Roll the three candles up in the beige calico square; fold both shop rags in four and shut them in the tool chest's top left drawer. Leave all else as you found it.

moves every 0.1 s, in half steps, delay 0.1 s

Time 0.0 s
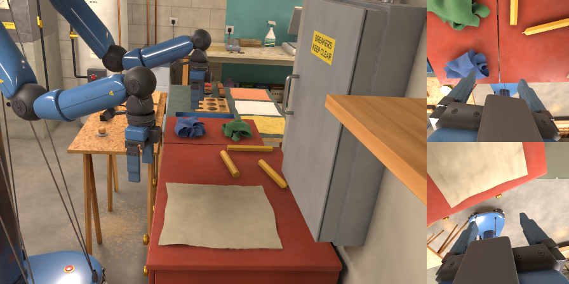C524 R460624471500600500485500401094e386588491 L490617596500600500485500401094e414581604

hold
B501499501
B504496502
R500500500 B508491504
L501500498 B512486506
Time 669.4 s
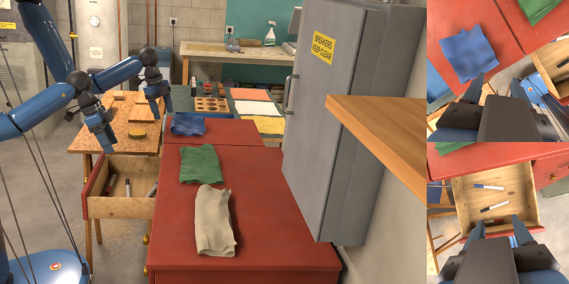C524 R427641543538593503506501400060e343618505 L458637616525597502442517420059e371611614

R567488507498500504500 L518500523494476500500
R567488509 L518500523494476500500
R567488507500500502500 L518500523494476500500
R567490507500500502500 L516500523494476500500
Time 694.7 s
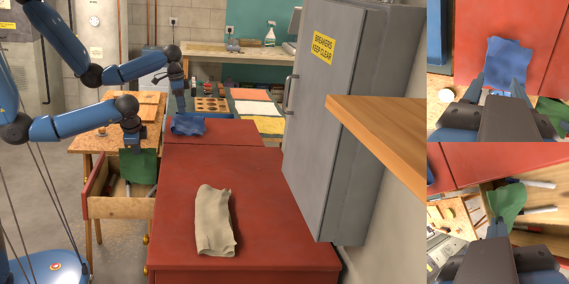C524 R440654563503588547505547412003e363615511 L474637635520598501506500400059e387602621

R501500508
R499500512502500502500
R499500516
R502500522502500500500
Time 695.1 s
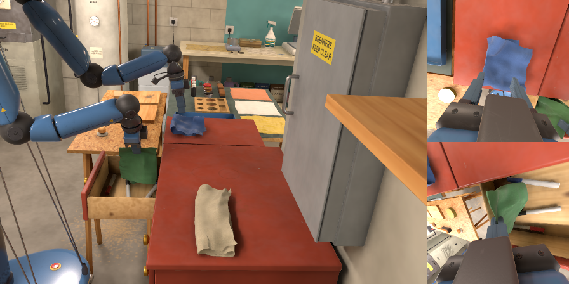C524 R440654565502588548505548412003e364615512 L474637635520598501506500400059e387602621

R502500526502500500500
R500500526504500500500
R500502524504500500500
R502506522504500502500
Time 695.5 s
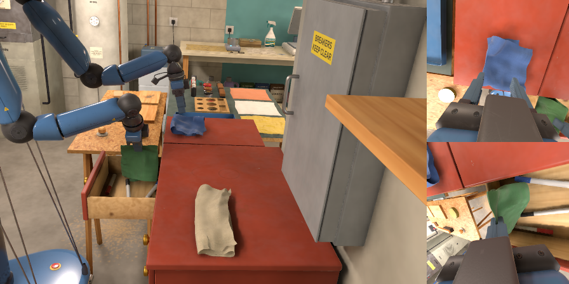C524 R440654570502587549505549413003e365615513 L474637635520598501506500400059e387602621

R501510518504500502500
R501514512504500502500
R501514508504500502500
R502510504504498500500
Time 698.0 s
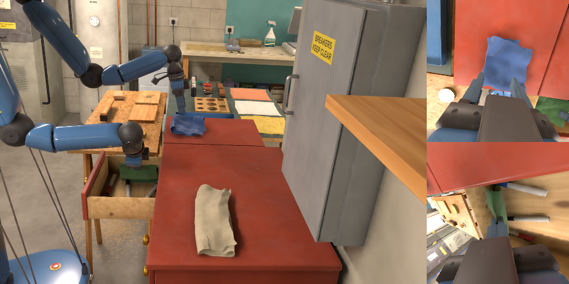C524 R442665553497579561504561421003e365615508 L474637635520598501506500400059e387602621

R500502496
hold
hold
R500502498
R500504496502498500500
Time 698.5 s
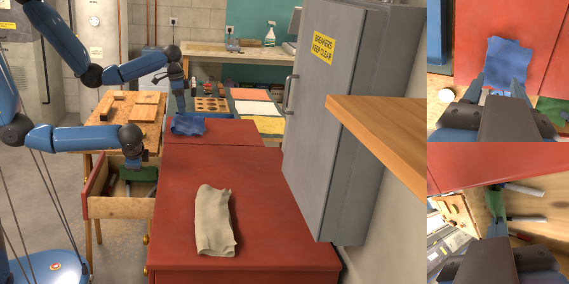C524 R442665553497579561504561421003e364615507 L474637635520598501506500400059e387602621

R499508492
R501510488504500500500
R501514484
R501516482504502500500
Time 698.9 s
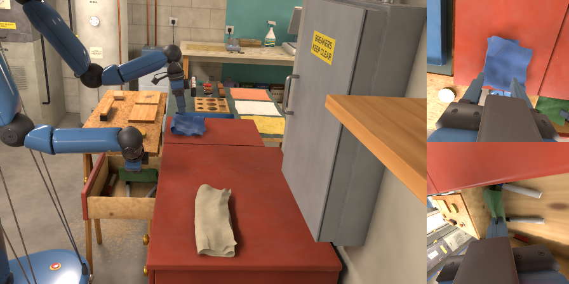C524 R442667551496578563505563422003e365615507 L474637635520598501506500400059e387602621

R501518482504500502500
R501518482504500502500
R501518484504500500500
R499520486
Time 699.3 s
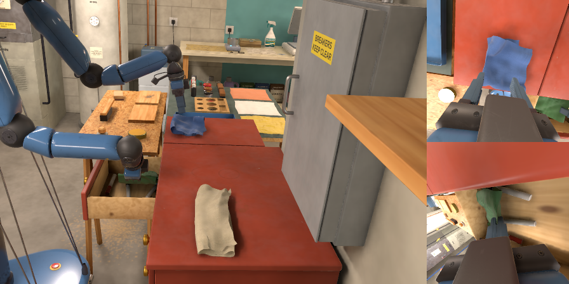C524 R442671547496576565504565424003e365615506 L474637635520598501506500400059e387602621

R499520486502500500500
R501520488504500500500
R501518490504500500500
R499516490
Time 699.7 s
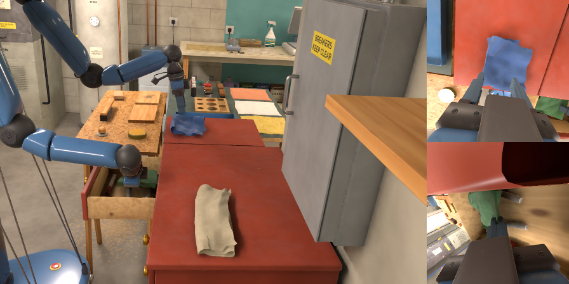C524 R442676544496574567504567426003e366615505 L474637635520598501506500400059e387602621

R499512492502500500500
R500508496
hold
hold
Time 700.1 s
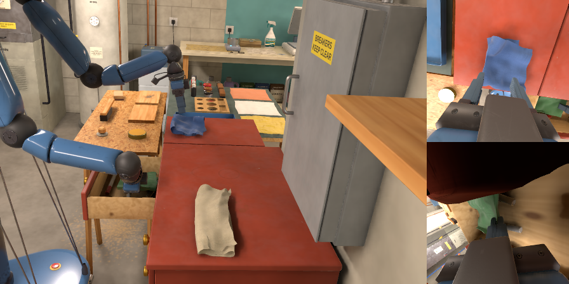C524 R442679543496573568504568427003e367614504 L474637635520598501506500400059e387602621

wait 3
R500498500500500500510
R500498500500500500504
R500498500500500500506
hold
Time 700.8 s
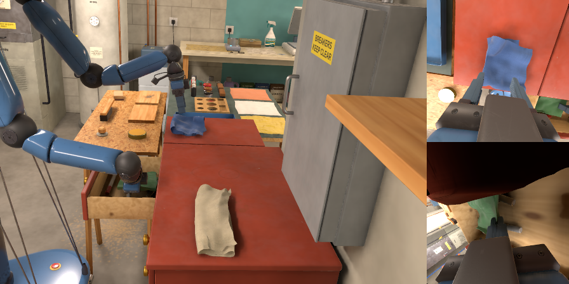C524 R442678543496573568504568427003e367614504 L474637635520598501506500400059e387602621

R500498500498500500500
L500498502
R498498500498500500511
R500496498496500500500
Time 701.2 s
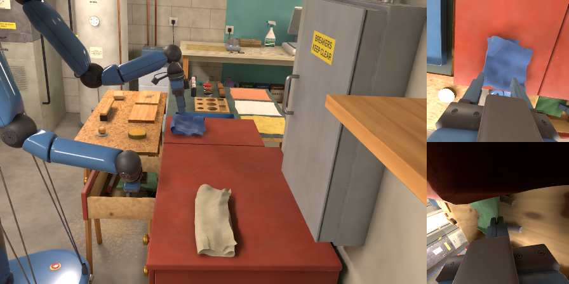C524 R443678543496574567504567426006e367614505 L474637635520598501506500400059e387602621

R499492492494500500500
R499486486490500499500
R499480480484498497507
R500474478480498495500
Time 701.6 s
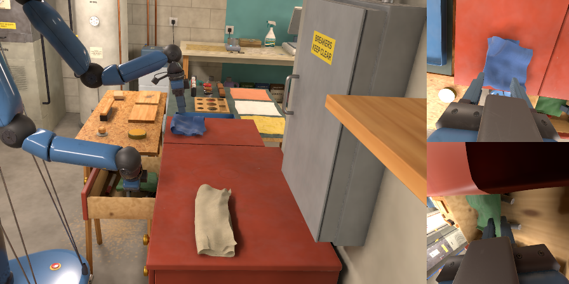C524 R442676541497577563504563423015e366615505 L474637635520598501506500400059e387602621

R498468478477496494505
R497464480475494492500
R497462484475490490506
R495464488479486487500 L500500504
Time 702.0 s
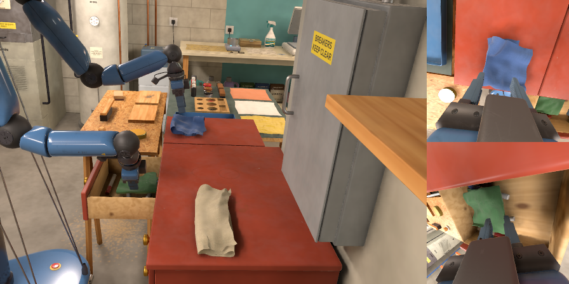C524 R442670536499587549509549413027e363615505 L474637635520598501506500400059e387602621

R493464490481482485506 L500500506
R493466492483478485500 L503500508
R494468494483476483506 L503502510500500502500
R494468494483474483500 L503502512
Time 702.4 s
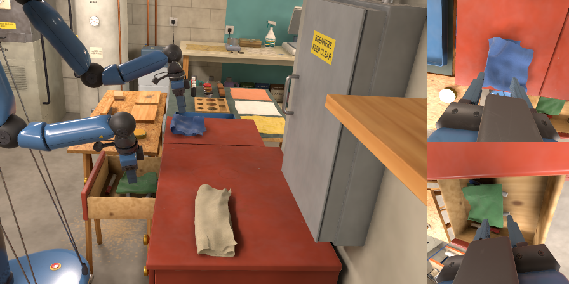C524 R441661534504594534528532409045e359616507 L475637637520598501506500400059e388602622

R496468494485474483505 L503502512498500502500
R494468494485474483500 L503502510
R494468496485474483506 L503500510500500502500
R496468496485474483500 L503500510
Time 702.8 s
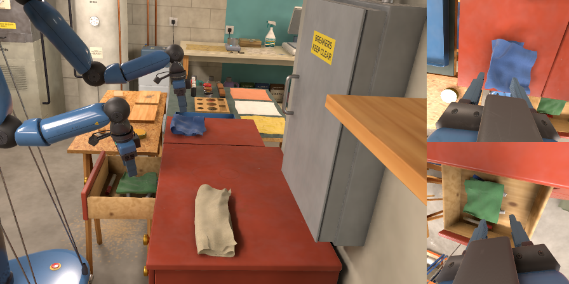C524 R440654532511597524549515414056e356617507 L475638639519598500506499400059e389600623

R496470494483472485505 L503500510
R496474494485472487500 L503502510500500502500
R498476494485470487504 L503502510
R499482492485470491500 L503502508500500502500
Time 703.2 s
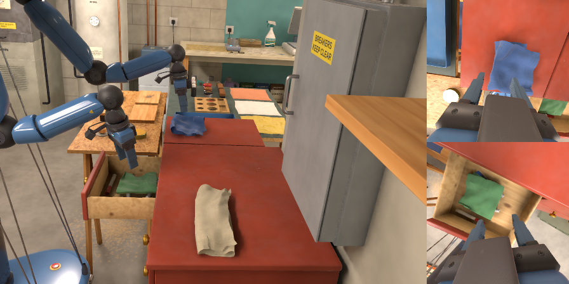C524 R439648532517597516565501424061e354617507 L476638641517598501506500400059e390600624

R501486492485470493504 L503502508
R501488492488468495500 L502500506
R501488492488468495503 L502500506500500502500
R503488492486468495500 L502502506
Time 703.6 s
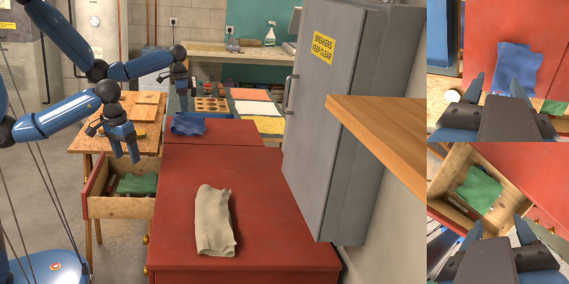C524 R439644530520597510583488445072e355617508 L477638643516599501506500400059e392598625

R503490492486468495504 L500502506500500502500
R501490492486468495500 L500502506
R501490492486468497503 L500500506
R502490494488470497500 L500500506500500502500
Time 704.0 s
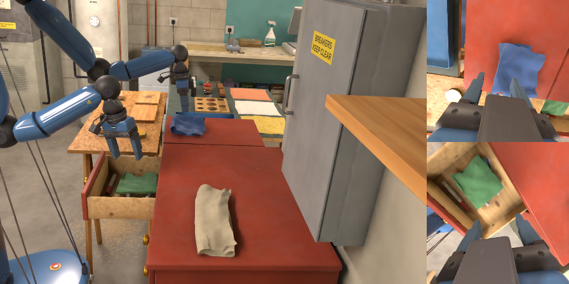C524 R440642528522597505592481466076e355617508 L477639644515599501506500400059e392598626

R502492494490476497500 L500502506
R502494496494484496500
R500496498496490498500 L500500502
hold
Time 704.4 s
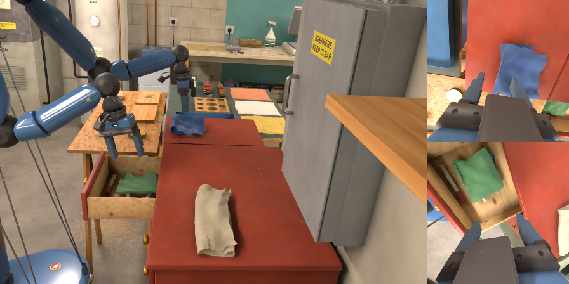C524 R440640527524597502596476486079e355617508 L477639645514599501506500400059e393597626

R500498500500498500500
hold
hold
R500500496 L500500500498500500500
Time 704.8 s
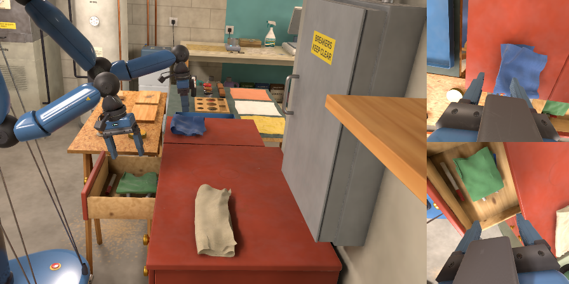C524 R440640527524597502596476488079e355617508 L477639645514599501506500400059e393597626

R499500490 L500500500496500500500
R497500484502500500500 L502502502492500501500
R496498478504500500500 L502504502488500501500
R496498470506500500500 L504506502486500503500
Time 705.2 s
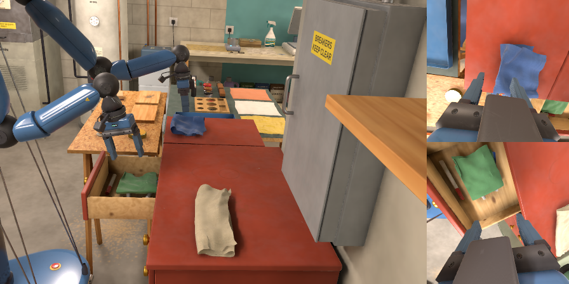C524 R440640525524597502596476488079e355617508 L477640645514599497506497400059e394596627

R496498466506500500500 L504506502484500503497
R496498466506500502500 L504506502482500501500
R496498466506500502500 L502506502482502501500
R496498466506500500500 L502506504484502501500
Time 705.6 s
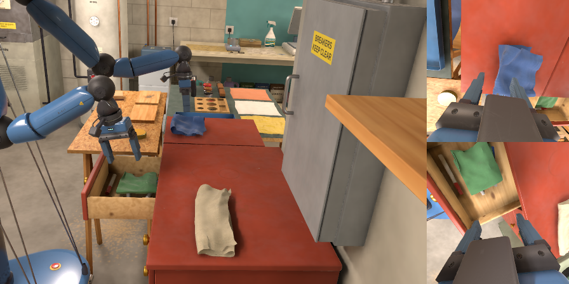C524 R439640517524597507597477487079e353617506 L478641646512598484506483402056e396593632

R496496466506500500500 L504504504484500501500
R496496466506500500500 L504506502484500503500
R498498466504500502500 L504506502484500503496
R498498466504500502500 L504506500484500501500
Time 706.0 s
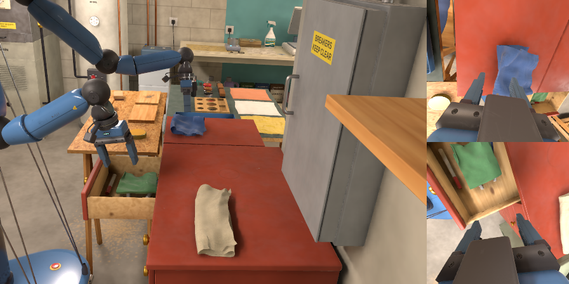C524 R438639510524596512596478486079e352617505 L479643647510596473505473404056e398590635

R496498466506500500500 L504506500486500501500
R496500466506500500500 L502510500492500501500
R496502466504500500500 L502514496496500500500
R496502466504498500500 L501516492
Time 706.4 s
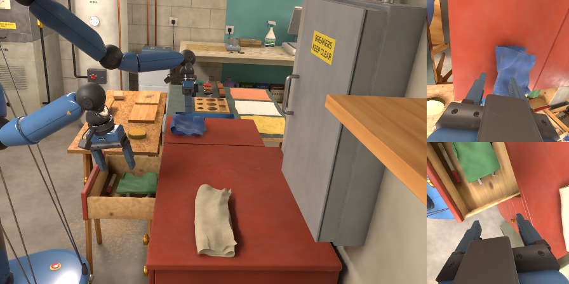C524 R437639503524596516597479485079e352617504 L480644647509593464506464407052e401587638

R496502466 L501516492
R496502466502498500500 L501518492
R496502466504498500500 L501518492
R498502468504498500500 L500516494
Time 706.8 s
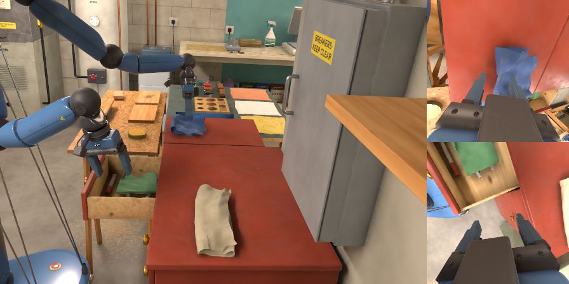C524 R436640495523595518597479486079e352617503 L481648645509593463506463407052e401586638

R498502474 L500514496500500500497
R497500482502500500500 L500510496
R497500490 L502504498
R500500494 L500502498
